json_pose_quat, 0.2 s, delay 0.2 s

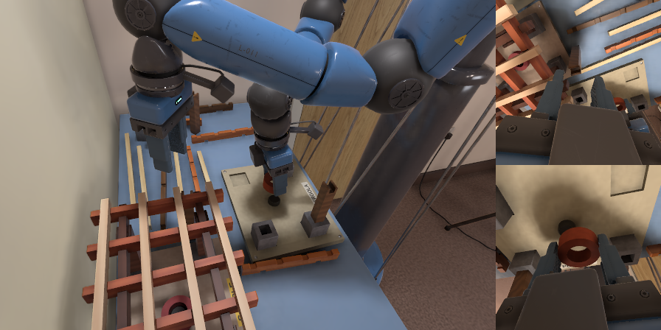R 284 54 833, -20 -1 -98, 1 -100 1, 52. L 506 90 982, -1 0 -100, -58 -82 0, 40. Base. Camera 515 464 1299, -27 -69 -68, -95 30 8
{"right": {"position": [0.284, 0.054, 0.833], "rotation": [0.005, 0.995, 0.005, -0.099], "gripper": 0.052}, "left": {"position": [0.506, 0.090, 0.982], "rotation": [0.001, -0.953, 0.302, 0.003], "gripper": 0.040}, "base": [0.000, 0.000, 0.000]}

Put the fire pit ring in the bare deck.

{"right": {"position": [0.285, 0.071, 0.812], "rotation": [0.000, 0.995, -0.001, -0.100], "gripper": 0.043}, "left": {"position": [0.510, 0.089, 0.982], "rotation": [0.001, -0.953, 0.303, 0.001]}}
